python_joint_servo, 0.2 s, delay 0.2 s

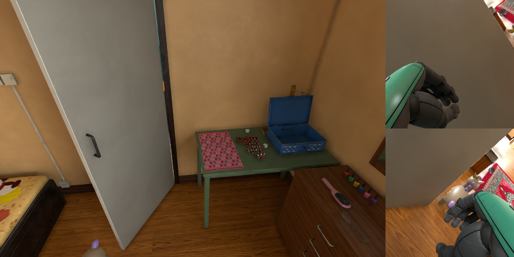R joints -13 19 -15 136 3 -77 17, 360 -146 116, 0 1 -100, 99 14 0, 34, tips 15 22 124, 21 72 125, 4 72 125, -12 72 122, -28 75 109. L joints 8 20 -40 129 -23 -80 42, 436 74 185, 33 7 -94, -94 0 -33, 2, tips 15 -39 123, 21 -54 125, 4 -58 125, -13 -58 122, -28 -60 109. Torso joints 303. Base. Camera 1949 255 1080, -81 21 -54, 26 96 -3
right.servo_j([-0.236, 0.329, -0.265, 2.367, 0.054, -1.345, 0.302])
right.gripper.move(0.034)
right.move_thumb(0.015, 0.022, 0.124)
right.move_index(0.021, 0.072, 0.125)
right.move_middle(0.004, 0.072, 0.125)
right.move_ring(-0.012, 0.072, 0.122)
right.move_little(-0.028, 0.075, 0.109)
left.servo_j([0.135, 0.350, -0.692, 2.260, -0.401, -1.392, 0.733])
left.gripper.move(0.002)
left.move_thumb(0.015, -0.039, 0.123)
left.move_index(0.021, -0.054, 0.125)
left.move_middle(0.004, -0.058, 0.125)
left.move_ring(-0.013, -0.058, 0.122)
left.move_little(-0.028, -0.060, 0.109)
torso.move(0.303)
base.move(0.000, 0.000, 0.000)

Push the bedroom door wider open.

right.gripper.move(0.035)
right.move_thumb(0.015, 0.022, 0.125)
right.move_index(0.021, 0.072, 0.126)
right.move_little(-0.027, 0.075, 0.109)
left.servo_j([0.271, 0.249, -0.762, 2.121, -0.704, -1.325, 0.855])
left.gripper.move(0.006)
left.move_thumb(0.015, -0.036, 0.124)
left.move_index(0.021, -0.057, 0.126)
left.move_middle(0.004, -0.058, 0.126)
left.move_little(-0.028, -0.059, 0.109)
